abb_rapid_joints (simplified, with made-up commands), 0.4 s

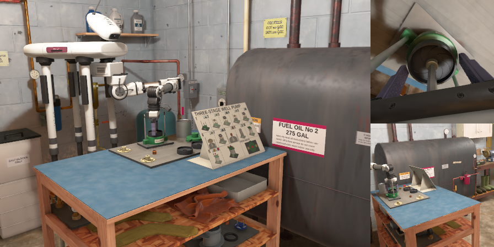R joints -35 94 88 134 86 88 71, 533 -183 90, 0 0 -100, 18 -98 0, 97. Torso joints 674. Base. Camera 1122 -1962 542, -22 95 -21, 97 22 -1
MoveAbsJ [-35.2,94.0,88.3,134.0,85.9,88.4,70.9], v10, fine, tool0;
g_MoveTo 96.6;
Set_torso [674.3];
Set_base [0.0,0.0,0.0];

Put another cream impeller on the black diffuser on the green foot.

MoveAbsJ [-31.0,97.8,81.3,133.5,78.3,90.7,64.6], v150, fine, tool0;
